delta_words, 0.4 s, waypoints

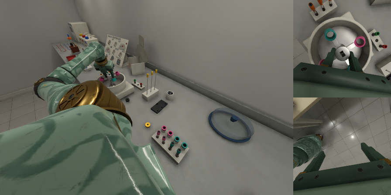R 388 329 -649, 0 100 0, 43 0 -91, 110. L -271 370 630, 2 95 32, 100 0 -5, 40. Base. Head 65 43. Camera 526, 0 68 73, 100 0 0

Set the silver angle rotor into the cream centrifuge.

R right 0 L down 27 close 8 B500500500
